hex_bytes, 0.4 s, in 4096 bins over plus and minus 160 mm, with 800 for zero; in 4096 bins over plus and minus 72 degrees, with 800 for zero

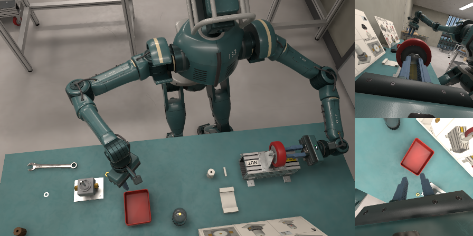R -154 1029 285, 8 98 -21, -57 -13 -81, 32. L 449 1037 407, -99 -3 -13, -14 1 99, 17. Base. Camera 1204, 2 88 47, 100 -2 0

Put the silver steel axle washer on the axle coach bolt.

4A8B498B88057D9A6EB618058068058027F580DD7F800800800
